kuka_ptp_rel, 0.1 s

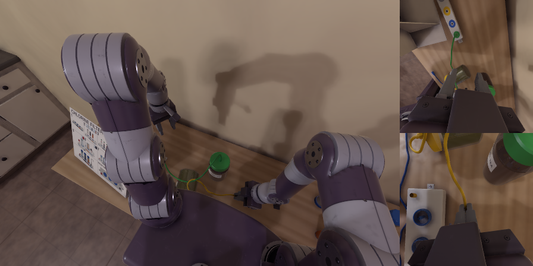R joints -15 8 64 112 -73 -27 -16, 248 -39 88, -4 43 -90, 98 21 6, 5. L joints 29 12 -2 128 1 44 28, 319 328 293, -2 -3 -100, 85 -53 0, 44. Torso joints 804. Base. Camera 7 32 830, 53 25 -81, 42 -91 0

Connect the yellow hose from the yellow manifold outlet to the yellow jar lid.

R: PTP_REL {A1 -3.11, A2 1.36, A3 1.58, A4 -2.73, A5 3.69, A6 0.15, A7 0.64}
R: GRIP(4.5)
